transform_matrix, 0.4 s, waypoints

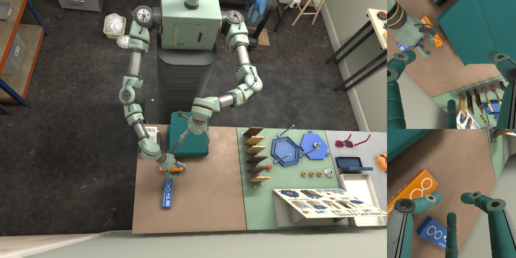R 690 -61 93, 29 64 -72, 85 18 50, 38, tips 0 -27 147, 23 14 146, -23 14 146. L 570 -3 312, 11 -1 -99, -99 7 -11, 129, tips 0 72 147, 62 -36 147, -63 -36 147. Base. Camera 933 -185 1304, -36 17 -92, 9 99 14
right matrix: -0.441 0.851 0.285 0.690 0.751 0.176 0.637 -0.061 0.491 0.495 -0.717 0.093; gripper: 0.038; thumb: 0.000 -0.027 0.147; index: 0.023 0.014 0.146; middle: -0.023 0.014 0.146
left matrix: -0.067 -0.992 0.108 0.570 -0.998 0.067 -0.009 -0.003 0.002 -0.109 -0.994 0.312; gripper: 0.129; thumb: 0.000 0.072 0.147; index: 0.062 -0.036 0.147; middle: -0.063 -0.036 0.147
base: 0.000 0.000 0.000

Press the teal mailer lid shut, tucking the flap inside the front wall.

right matrix: -0.444 0.850 0.282 0.688 0.749 0.180 0.638 -0.053 0.492 0.495 -0.716 0.090; index: 0.024 0.014 0.146
left matrix: -0.059 -0.993 0.099 0.554 -0.998 0.058 -0.007 -0.001 0.001 -0.099 -0.995 0.294; index: 0.062 -0.036 0.146
